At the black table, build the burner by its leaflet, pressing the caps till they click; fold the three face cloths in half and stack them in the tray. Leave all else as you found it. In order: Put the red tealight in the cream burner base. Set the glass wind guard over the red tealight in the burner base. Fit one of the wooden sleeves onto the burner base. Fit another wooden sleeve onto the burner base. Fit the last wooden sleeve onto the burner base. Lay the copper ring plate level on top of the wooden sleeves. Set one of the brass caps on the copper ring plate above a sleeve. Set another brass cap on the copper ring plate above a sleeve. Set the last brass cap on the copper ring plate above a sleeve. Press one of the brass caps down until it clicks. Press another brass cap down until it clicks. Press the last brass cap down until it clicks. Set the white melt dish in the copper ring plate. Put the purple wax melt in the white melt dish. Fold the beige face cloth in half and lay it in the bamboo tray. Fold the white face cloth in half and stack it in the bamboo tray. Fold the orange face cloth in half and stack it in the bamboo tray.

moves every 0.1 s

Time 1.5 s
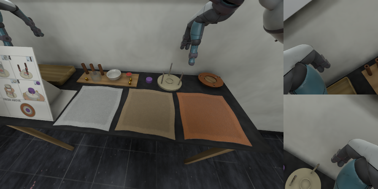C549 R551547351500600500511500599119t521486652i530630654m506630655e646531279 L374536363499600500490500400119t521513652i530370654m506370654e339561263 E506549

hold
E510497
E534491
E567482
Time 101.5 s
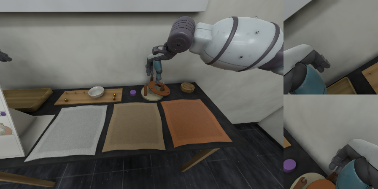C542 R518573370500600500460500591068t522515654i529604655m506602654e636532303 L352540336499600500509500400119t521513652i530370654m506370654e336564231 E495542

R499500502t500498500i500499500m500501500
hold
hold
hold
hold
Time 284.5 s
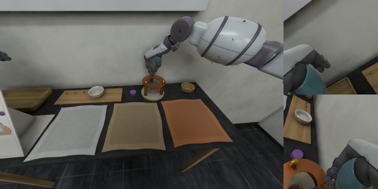C542 R518572381505599509410500544000t520550653i530564655m505562655e632537306 L352539336499600500509500400119t521513652i530370654m506370654e336564231 E495542

Rt500499500i500500499
Rt500499500i500501500m500501500
Rt500498500i500501500m500501500
R500500500t500496500i500503500m500504500
Rt501493500i500508500m500509500
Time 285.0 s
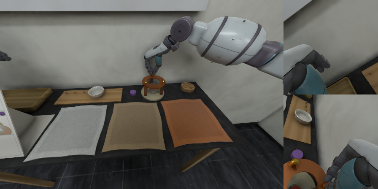C542 R518572381505599509410500544000t520548653i530565655m505562654e632537306 L352539336499600500509500400119t521513652i530370654m506370654e336564231 E495542

Rt501490500i500511500m500516500
Rt501490500i500510500
Rt501494500m501509500
Ri500503500m501503500
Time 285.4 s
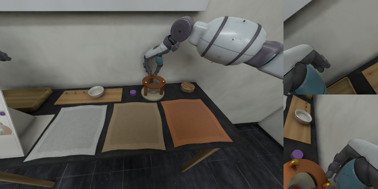C542 R518572381505599509410500544021t521537653i530577654m505579654e632537306 L352539336499600500509500400119t521513652i530370654m506370654e336564231 E495542

Rt500501500m501500500
Rm500499500
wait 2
R500501500
R500503500
R500505501
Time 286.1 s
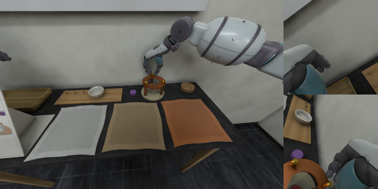C542 R518573381505599509410500544021t521537653i530578654m506579654e632537306 L352539336499600500509500400119t521513652i530370654m506370654e336564231 E495542

R500505501
R500505500
R500505500500499500500
hold
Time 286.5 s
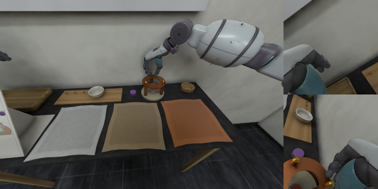C542 R518574381505599509410500544021t521537653i530578654m506579654e632538306 L352539336499600500509500400119t521513652i530370654m506370654e336564231 E495542

hold
R500501500
hold
hold
Rt500502500i500497500m500497500
